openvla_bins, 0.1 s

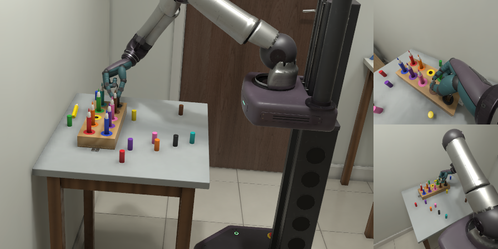R -252 -107 1742, 6 98 -20, -97 1 -26, 2, tips 15 34 125, 16 58 126, 6 44 68, -10 42 60, -22 40 54. Base. Camera 790, 8 -90 -44

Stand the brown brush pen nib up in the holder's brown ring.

128 127 127 128 128 128 21 128 126 128 128 130 128 128 128 128 128 128 128 128 128 128 128 128 128
